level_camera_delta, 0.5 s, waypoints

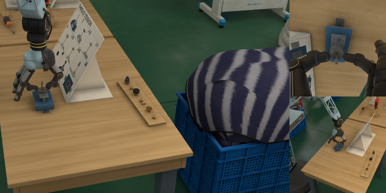R -348 888 1506, 0 100 1, -92 0 -39, 27, tips 0 -29 158, 30 98 176, 0 22 160, -30 94 176. Camera 952, 3 51 86, 100 -6 0

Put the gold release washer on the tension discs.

R500484500500500500514t500493500i500527481m500504500r500531480
